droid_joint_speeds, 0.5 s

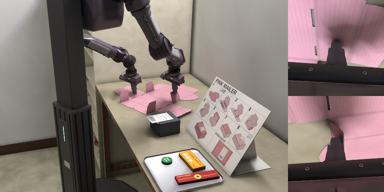R joints 23 12 -37 56 -33 -50 65, 527 -104 67, 21 10 -97, 1 99 10, 0. L joints 11 18 -39 65 -23 -51 59, 443 152 16, 18 0 -98, 0 100 0, 0. Torso joints 945. Base. Camera -937 -1311 827, 65 65 -38, 71 -71 0

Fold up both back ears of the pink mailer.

[0.13, -0.22, -0.09, -0.52, 0.22, 0.30, -0.17, 1.00, 0.00, 0.00, 0.00, 0.00, 0.00, 0.00, 0.00, 1.00, 0.000, 0.000, 0.000, 0.000]
